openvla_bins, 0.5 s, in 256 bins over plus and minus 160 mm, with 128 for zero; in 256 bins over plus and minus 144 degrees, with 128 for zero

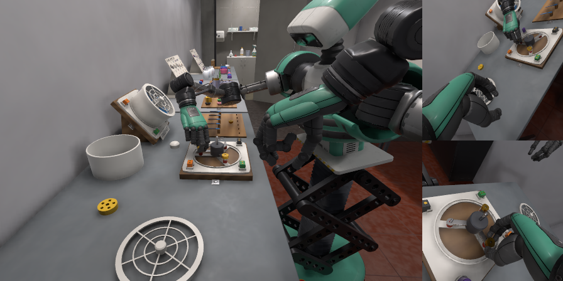R -38 19 720, 2 90 43, 42 38 -82, 18, tips 16 32 124, 24 65 125, 6 64 125, -9 40 65, -22 39 58. L 127 31 364, 2 90 44, 87 20 -44, 24, tips 15 -27 124, 24 -67 125, 6 -66 125, -10 -41 66, -21 -39 60. Camera 1237, -1 -90 -43

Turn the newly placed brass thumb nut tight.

127 128 129 129 149 138 0 128 136 125 128 123 127 128 123 127 128 128 124 128 128 124 128 128 128 128 128 128 65 128 128 128 128 128 128 128 128 128 128 128 128 128 128 128
